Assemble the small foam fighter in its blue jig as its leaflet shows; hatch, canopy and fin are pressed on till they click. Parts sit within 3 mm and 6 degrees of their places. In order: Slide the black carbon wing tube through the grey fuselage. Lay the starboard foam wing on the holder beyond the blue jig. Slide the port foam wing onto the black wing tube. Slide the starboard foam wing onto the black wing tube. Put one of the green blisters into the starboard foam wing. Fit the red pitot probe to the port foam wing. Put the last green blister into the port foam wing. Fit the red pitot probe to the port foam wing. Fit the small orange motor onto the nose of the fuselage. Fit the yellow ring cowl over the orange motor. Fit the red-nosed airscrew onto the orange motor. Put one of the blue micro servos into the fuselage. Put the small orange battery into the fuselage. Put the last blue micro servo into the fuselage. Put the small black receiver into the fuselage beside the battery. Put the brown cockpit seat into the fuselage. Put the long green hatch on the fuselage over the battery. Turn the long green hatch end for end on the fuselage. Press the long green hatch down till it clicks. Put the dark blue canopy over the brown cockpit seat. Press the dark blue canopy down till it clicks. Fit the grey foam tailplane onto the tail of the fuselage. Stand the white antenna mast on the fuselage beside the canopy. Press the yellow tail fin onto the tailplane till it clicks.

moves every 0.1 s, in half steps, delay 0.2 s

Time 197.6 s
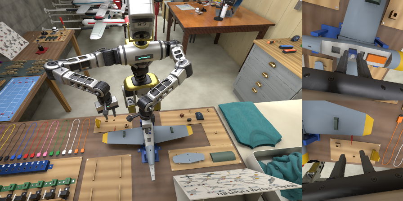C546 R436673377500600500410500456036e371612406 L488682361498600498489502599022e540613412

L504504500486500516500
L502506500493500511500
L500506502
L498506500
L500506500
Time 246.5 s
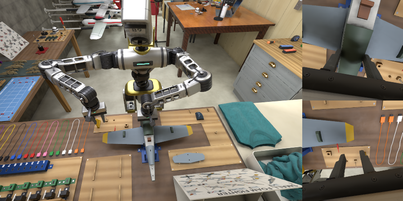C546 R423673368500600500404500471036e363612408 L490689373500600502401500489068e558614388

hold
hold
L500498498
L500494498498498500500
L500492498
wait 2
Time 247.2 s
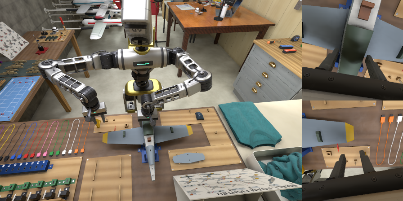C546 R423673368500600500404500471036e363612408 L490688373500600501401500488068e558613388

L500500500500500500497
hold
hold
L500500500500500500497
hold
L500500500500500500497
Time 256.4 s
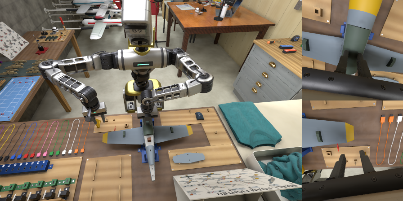C546 R423673368500600500404500471036e363613408 L490684374500600498599501511022e560616388

L500510500
L500514500
L500516500
L502518500
L502520500
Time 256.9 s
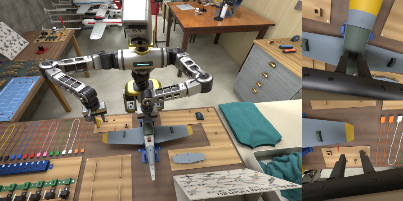C546 R423673368500600500404500471036e363613408 L490685374500600498599501511022e559617388

L500520500
hold
hold
L506490502
L518466507502500500506
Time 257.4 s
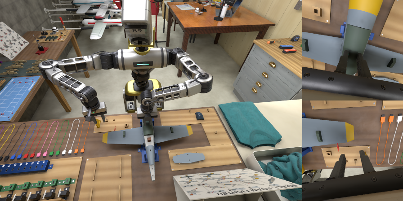C546 R423673368500600500404500471036e363613408 L490685374500600498599500511022e559617388

L551468518
L584490534500500500508e582488536
L602510540e596496550
L602516540500500500505e597500560
L602520540502500500500
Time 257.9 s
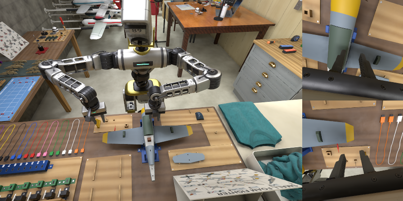C546 R423673368500600500404500471036e363612408 L506681380500600498599500511034e575614395

L602518538502500500506
L602518540
L602518540502500498506
L602518540
L602520540502500500506
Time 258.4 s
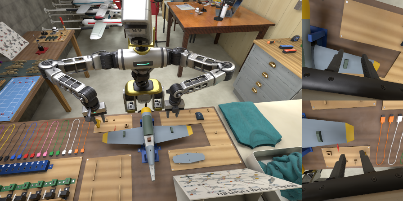C546 R423673368500600500404500471036e363612408 L533686390500600499599500511051e599617418

L600520540
L602518540500500498505
L602518538500500498500
L602518540502500498506
L602518540
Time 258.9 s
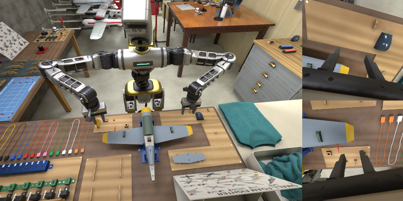C546 R423673368500600500404500471036e363612408 L561691401500600499599500511062e611622451

L596522538
L569534527
L541544514
L518532505
hold
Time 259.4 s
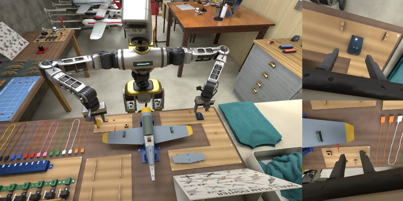C546 R423673368500600500404500471036e363612408 L582700409500600500599500511068e610623472

hold
hold
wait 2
L498500498
hold
L500500498
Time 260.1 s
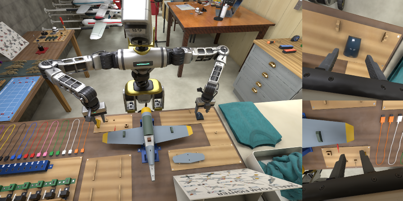C546 R423673368500600500404500471036e363612408 L582701409501600500599499511068e610623471

hold
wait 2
L500516502500502502500
L502534502
L502540500
L500538500
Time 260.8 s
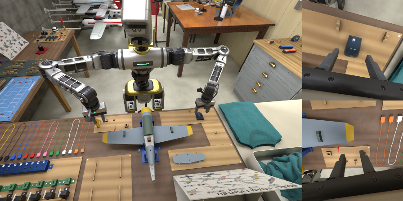C546 R423673368500600500404500471036e363612408 L582703409500600500599500510068e610623470

L498536500498502500500
L500534500
L500522500500500500500
hold
hold
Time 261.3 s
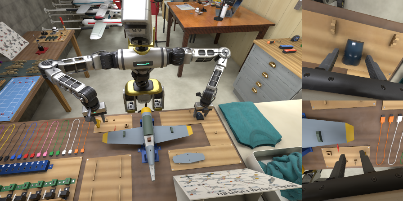C546 R423673368500600500404500471036e363612408 L583713409500600500600500509068e611624466

L500498500500500500496
hold
L500500500500500500496
hold
L500500500500500500496
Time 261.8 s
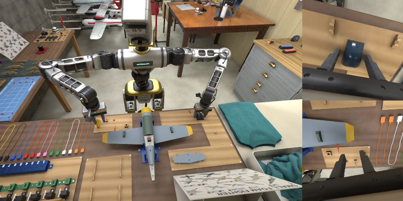C546 R423673368500600500404500471036e363612408 L582713409500600500600500510060e611624466

hold
L500500500500500500496
hold
L500500500500500500496
hold
